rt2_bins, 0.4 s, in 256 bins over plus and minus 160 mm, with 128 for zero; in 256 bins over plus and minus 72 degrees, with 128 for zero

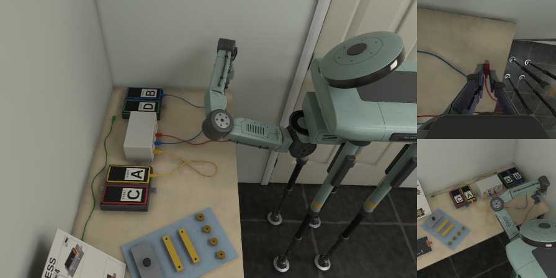R 532 -310 939, 0 -1 -100, -99 -13 0, 11. Base. Camera 648 880 1983, -4 -65 -76, -100 0 5

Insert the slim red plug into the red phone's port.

0 177 189 130 128 128 148 255 128 128 128
